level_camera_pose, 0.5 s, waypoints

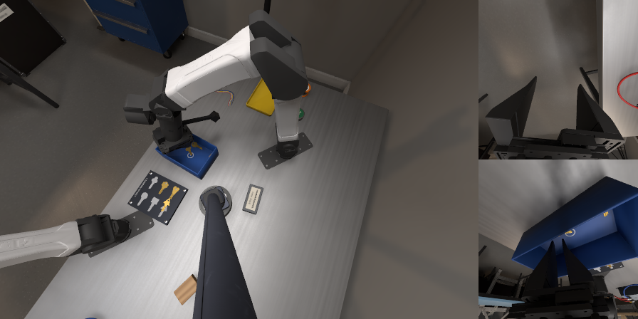R -176 572 281, -22 97 -10, 58 5 -81, 15. L -665 512 -138, 0 100 6, 61 5 -79, 75. Camera 619, 0 93 36, 100 0 0
R456643320478597490558505419015 L334628216500600506561505421075

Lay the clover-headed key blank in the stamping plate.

R457643318499598482600501498015
